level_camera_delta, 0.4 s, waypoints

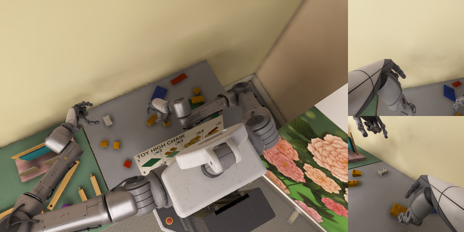R -65 1274 438, -25 94 -24, -70 0 72, 28, tips 14 20 135, 16 82 135, 7 47 80, -11 43 71. L -329 1144 404, 61 73 30, 45 0 -90, 50, tips 11 -5 134, 16 -97 135, 7 -47 80, -11 -44 71. Base. Camera 1335, 3 94 33, 100 -4 0

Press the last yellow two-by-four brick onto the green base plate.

R501523498500500500501t500499500i500500500m500500500r500500500 L500500500500500500501t500501500m500500500r500500500 B500500500
